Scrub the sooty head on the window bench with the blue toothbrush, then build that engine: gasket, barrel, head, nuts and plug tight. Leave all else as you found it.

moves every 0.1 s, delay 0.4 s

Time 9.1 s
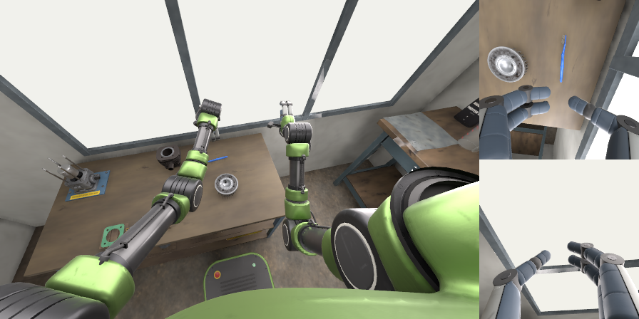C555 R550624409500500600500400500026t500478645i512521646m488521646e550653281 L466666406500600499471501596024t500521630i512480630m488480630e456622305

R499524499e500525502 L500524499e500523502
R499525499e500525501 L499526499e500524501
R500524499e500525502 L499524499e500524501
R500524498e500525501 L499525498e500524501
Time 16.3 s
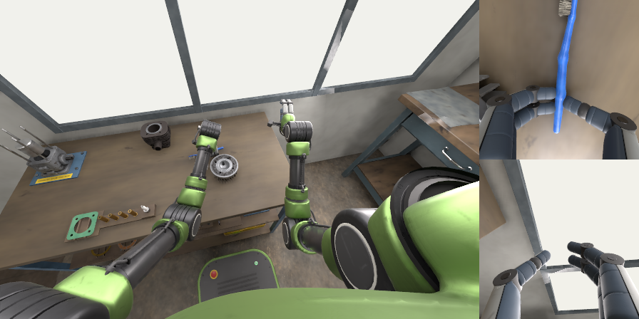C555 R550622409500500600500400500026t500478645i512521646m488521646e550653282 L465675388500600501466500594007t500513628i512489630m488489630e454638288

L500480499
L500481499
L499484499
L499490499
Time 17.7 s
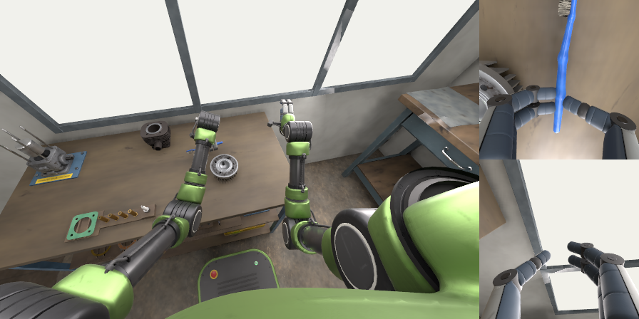C555 R550622409500500600500400500026t500478645i512521646m488521646e550653282 L465665388500600501466499594007t500513628i512489630m488489630e454636290

R465492484484501529500 L466473527526494476500
R461490481481501532500 L466469516521492470500
R460490480479501533500 L468467508515491467500
R460489480478501533500 L470468501510490464500
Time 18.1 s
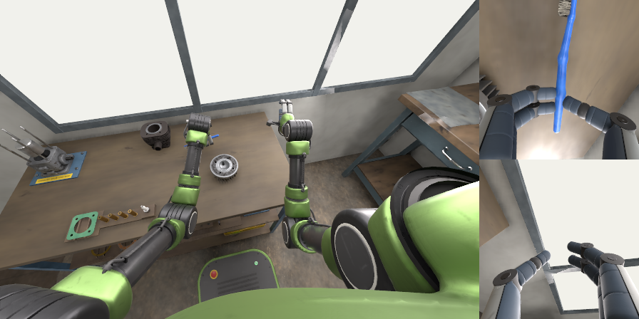C555 R545621407500508600515401508026t500478645i512521646m488521646e549652284 L456660402514594531463476590007t500513628i512489630m488489630e447639287

R460490479476501532500 L473470496506490463500
R459489479475501531500 L475472492503490463500
R459488479474501531500 L476474490501491463500
R459488478474501530500 L477476489500492462500
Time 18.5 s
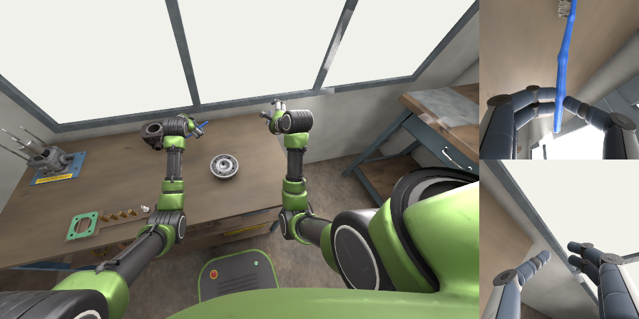C555 R531619401494530595552419529026t500478645i512521646m488521646e548649292 L446649407542574552444476579007t500513628i512489630m488489630e438642283

R460488478473500529500 L478477488499492462500
R460487478471500528500 L479478486498493462500
R461486478470499527500 L479478486497493462500
R461486478469499526500 L479479485497494462500
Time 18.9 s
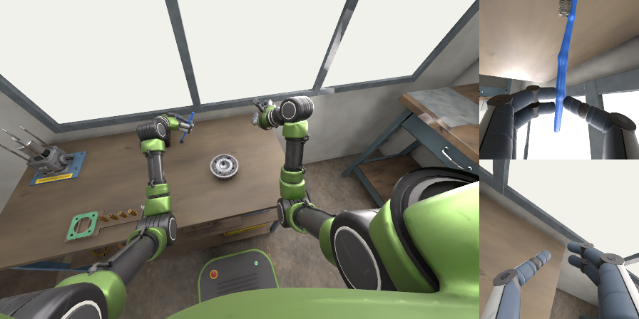C555 R518616395482550585574451545026t500478645i512521646m488521646e546645301 L438640405562552559431500572007t500513628i512489630m488489630e432643280

R462487477469499525500 L480479484496495462500
R462487477468498524500 L481479483496495462500
R463486478468497523500 L481479483496496462500
R463486478468497523500 L482480483496496462500
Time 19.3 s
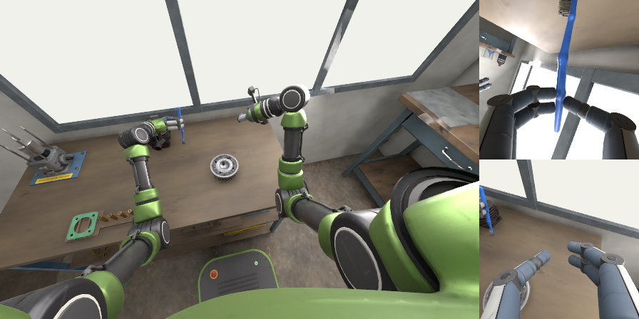C555 R504612387462567564584495555026t500478645i512521646m488521646e545641308 L431632401574521564433535566007t500513628i512489630m488489630e427644276

R464486479467497522500 L482480483496497462500
R464486479467496522500 L483480483496498462500
R465486479467495521500 L484481482496499462500
R465487479467495521500 L484481481497499461500
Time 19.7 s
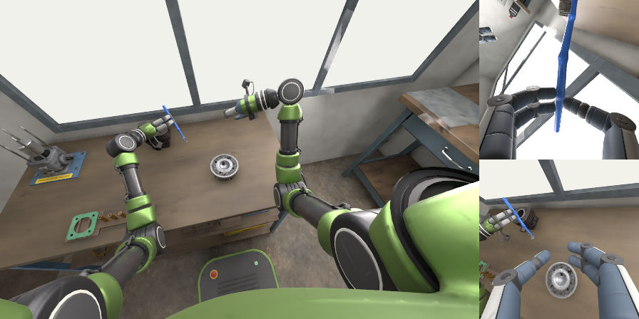C555 R488607378438572532576545548026t500478645i512521646m488521646e543639311 L423623395571486569456568559007t500513628i512489630m488489630e425646271

R465487480467494520500 L485481481497499461500
R465487480466494520500 L487482480497500461500
R465487480466493520500 L488482480498501462500
R465487480466493519500 L491482478499502462500
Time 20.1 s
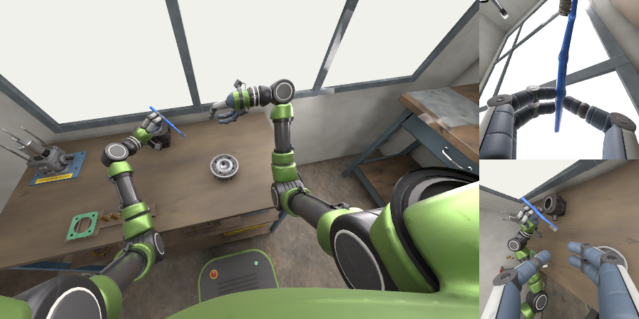C555 R475602370420559501558578526026t500478645i512521646m488521646e541639310 L417615389556460572491584554007t500513628i512489630m488489630e426648266

R466487480466493519500 L493483477500503462500
R466487481466492518500 L497483474501504462500
R466487481466492518500 L500483472502505462500
R466488481466492517500 L506484467504506462500
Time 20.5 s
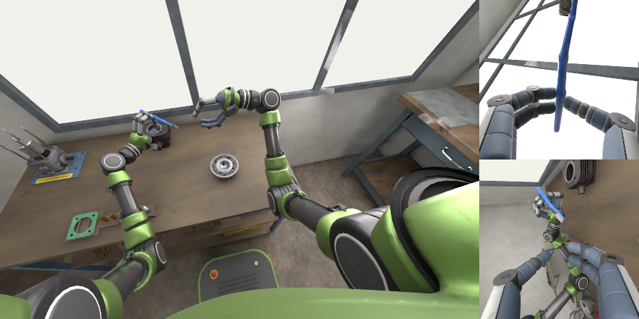C555 R461597362409533474536593493026t500478645i512521646m488521646e537641305 L412609383533441574531580551007t500513628i512489630m488489630e428651259

R468488481467492516500 L511485464507506464500
R472490483470492514500 L515488464508506469500
R478491486476494511500 L516491468508505475500
R486495491485496507500 L511495479506503485500
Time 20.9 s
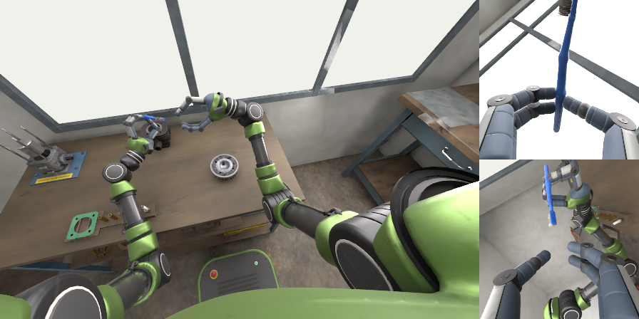C555 R449592356409498458518589457026t500478645i512521646m488521646e533644299 L411603373506431572567557549007t500513628i512489630m488489630e434654250

L506497490503501493500
hold
L501499499
hold
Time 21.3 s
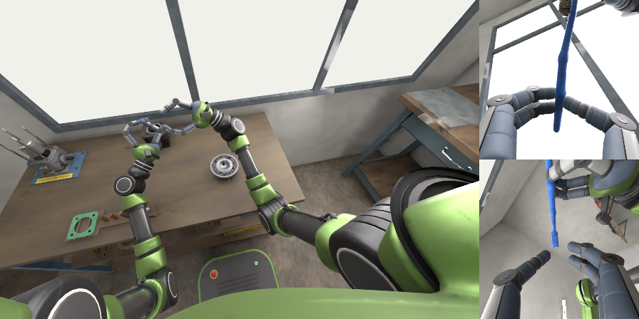C555 R441588351415472455511573433026t500478645i512521646m488521646e530646294 L415600362486427567584528547007t500513628i512489630m488489630e440656239

hold
hold
R502499499 L501499499
L502499499
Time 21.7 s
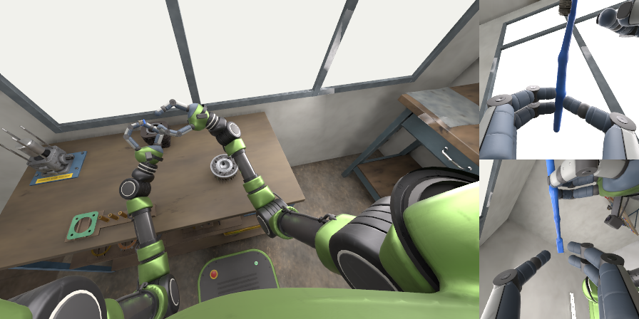C555 R440588351416470455511572432026t500478645i512521646m488521646e530646293 L415599362485426566584526548007t500513628i512489630m488489630e441656238

R502499499
hold
hold
R497498496500500501500
R493497493500501502500
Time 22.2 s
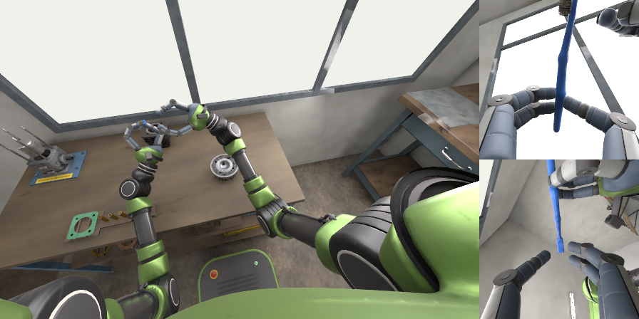C555 R440588351416470455511573432026t500478645i512521646m488521646e530646293 L415599361485426566584526548007t500513628i512489630m488489630e441656238

R489495490
R487494489500501502500
R487494490
R488495492
R491495494
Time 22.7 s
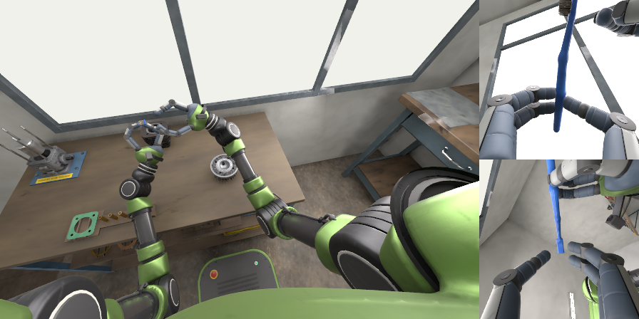C555 R438587349416469456509573432026t500478645i512521646m488521646e529646292 L415599361486426566584526548007t500513628i512489630m488489630e441656238

R494496495
R497497496
hold
hold
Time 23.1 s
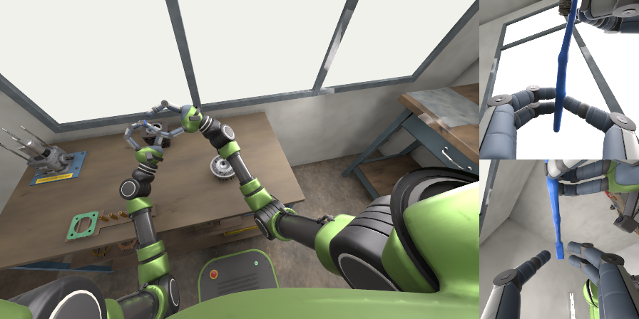C555 R434585347416468456508573432026t500478645i512521646m488521646e527646292 L415599361485426566584526548007t500513628i512489630m488489630e441656238

hold
hold
hold
R501500500
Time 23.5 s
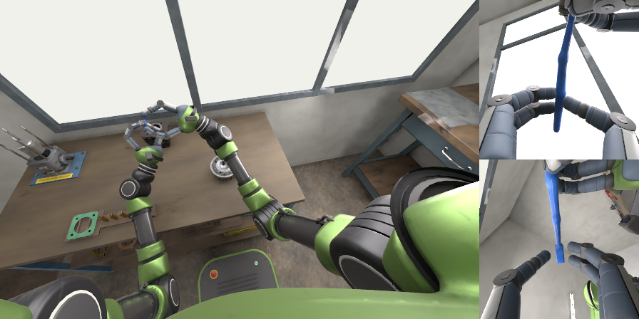C555 R433585346416468456508573432026t500478645i512521646m488521646e527646292 L415599361486426566584526548007t500513628i512489630m488489630e441656238

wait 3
Rt500504500i500497500m500497500 Li500505498m500506496
Rt500505500i500496500m500496500
Rt500505500
Rt500505500i500496500m500496500
Rt500505500i500496500m500496500
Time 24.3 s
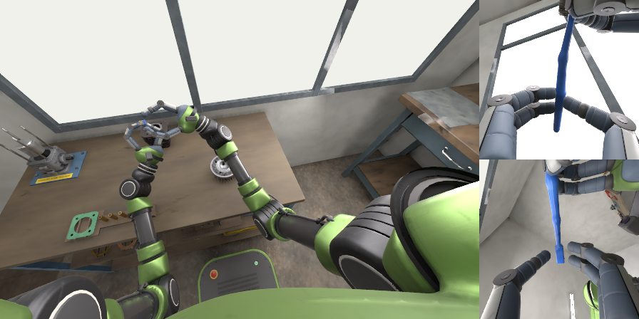C555 R433585346416468456508573432023t500480645i512520646m488520646e527646292 L415599361486426566584526548007t500513628i512489630m488489630e441656238

Rt500505500i500496500m500496500
Rt500505500i500496500m500496500
Rt500500499i500496500m500496500
Rt500506498i500496499m500496499
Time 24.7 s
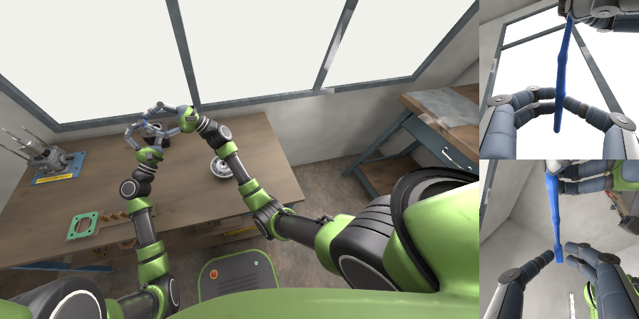C555 R433585346416468456508573432013t500485645i512516646m488516646e527646292 L415599361486426566584526548007t500513628i512489630m488489630e441656238

Rt500517492i500488495m500489495
Rt500527485i500481491m500481491
Rt500524485i500480490m500481490
Rt500523485m500482491
